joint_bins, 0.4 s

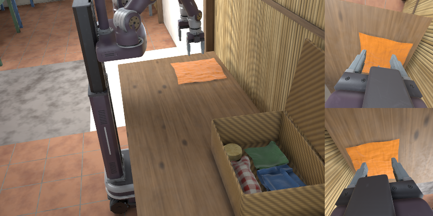R joints -33 52 16 81 1 30 123, 440 60 190, 0 1 -100, -100 1 0, 71. L joints 19 41 32 85 -1 23 71, 438 320 181, -1 0 -100, 100 -1 -1, 72. Torso joints 886. Base. Camera 32 -1745 1011, 8 83 -54, 99 -15 -8

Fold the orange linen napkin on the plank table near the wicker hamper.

129 132 128 125 128 127 127 185 127 133 128 124 128 128 129 186 128 128 128 128
